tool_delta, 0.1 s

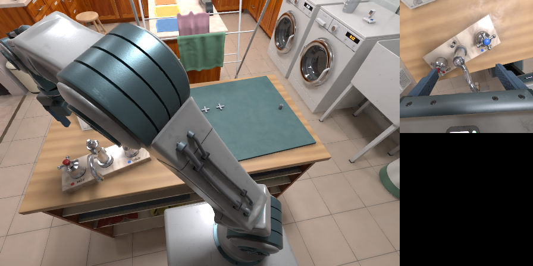R -342 429 357, 1 100 0, 100 -1 0, 110. Base. Camera 681, 0 80 59, 100 0 0

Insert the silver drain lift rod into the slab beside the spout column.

R495509499499500500500 B500500500
